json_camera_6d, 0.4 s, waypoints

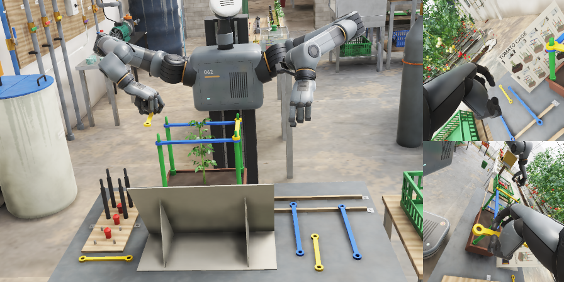R -211 -92 1657, 16 89 43, 94 -1 -35, 1, tips 17 33 107, 25 57 109, 6 45 63, -14 43 57. L 268 -52 1445, 8 91 40, 26 -41 88, 14, tips 17 -25 108, 26 -68 109, 6 -44 75, -13 -41 67. Base. Camera 910, -8 -91 -40
{"right": {"position": [-0.211, -0.092, 1.657], "rotation": [0.304, -0.455, 0.837, 0.939, -0.006, -0.345], "gripper": 0.001, "thumb": [0.017, 0.033, 0.107], "index": [0.025, 0.057, 0.109], "middle": [0.006, 0.045, 0.063], "ring": [-0.014, 0.043, 0.057]}, "left": {"position": [0.268, -0.052, 1.445], "rotation": [-0.962, -0.036, 0.271, 0.262, -0.407, 0.875], "gripper": 0.014, "thumb": [0.017, -0.025, 0.108], "index": [0.026, -0.068, 0.109], "middle": [0.006, -0.044, 0.075], "ring": [-0.013, -0.041, 0.067]}, "base": [0.000, 0.000, 0.000]}

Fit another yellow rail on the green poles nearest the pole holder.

{"right": {"position": [-0.170, -0.102, 1.588], "rotation": [0.304, -0.458, 0.835, 0.938, -0.007, -0.345], "gripper": 0.000, "thumb": [0.021, 0.045, 0.101], "index": [0.024, 0.044, 0.100], "middle": [0.006, 0.044, 0.064], "ring": [-0.013, 0.042, 0.057]}, "left": {"position": [0.268, -0.052, 1.445], "rotation": [-0.962, -0.036, 0.271, 0.262, -0.407, 0.875], "gripper": 0.015, "thumb": [0.017, -0.024, 0.107], "index": [0.026, -0.068, 0.109], "middle": [0.006, -0.044, 0.075], "ring": [-0.013, -0.041, 0.066]}, "base": [0.000, 0.000, 0.001]}
